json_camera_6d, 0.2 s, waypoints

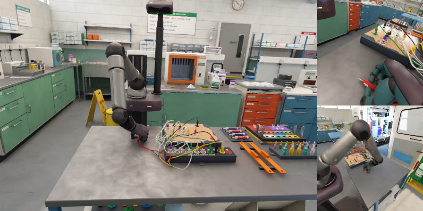R -106 190 1085, -12 76 64, 96 -7 27, 6, tips 20 26 105, 20 52 107, 6 43 73, -10 40 66, -21 39 60. Base. Camera 506, 5 -95 -30
{"arm": {"position": [-0.106, 0.190, 1.085], "rotation": [-0.245, -0.651, 0.718, 0.961, -0.068, 0.266], "gripper": 0.006, "thumb": [0.020, 0.026, 0.105], "index": [0.020, 0.052, 0.107], "middle": [0.006, 0.043, 0.073], "ring": [-0.010, 0.040, 0.066], "little": [-0.021, 0.039, 0.060]}, "base": [0.000, 0.000, 0.000]}

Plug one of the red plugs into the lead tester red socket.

{"arm": {"position": [-0.108, 0.195, 1.086], "rotation": [-0.246, -0.653, 0.717, 0.961, -0.069, 0.267], "gripper": 0.000, "thumb": [0.018, 0.033, 0.104], "index": [0.021, 0.047, 0.104], "middle": [0.006, 0.043, 0.070], "ring": [-0.010, 0.040, 0.063], "little": [-0.020, 0.039, 0.057]}, "base": [0.000, 0.000, 0.000]}
